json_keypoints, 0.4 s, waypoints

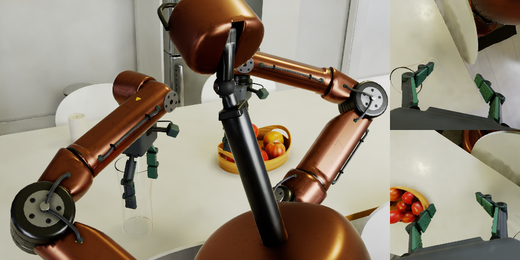R 374 -474 981, 3 0 -100, 2 100 0, 115. L 497 -115 986, 1 -7 -100, -6 100 -7, 117. Camera 4 773 1618, 34 -84 -43, -93 -37 0
{"right": {"points": [370.8, -473.8, 1100.6, 372.7, -541.2, 980.5, 375.0, -406.3, 980.6]}, "left": {"points": [495.4, -106.1, 1105.2, 493.2, -46.7, 980.5, 500.9, -182.8, 990.5]}}

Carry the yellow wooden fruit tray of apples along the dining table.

{"right": {"points": [372.8, -562.8, 1111.2, 381.0, -602.7, 991.9, 387.5, -526.2, 991.5]}, "left": {"points": [458.9, -189.1, 1095.6, 465.9, -192.0, 969.6, 481.5, -264.1, 996.6]}}
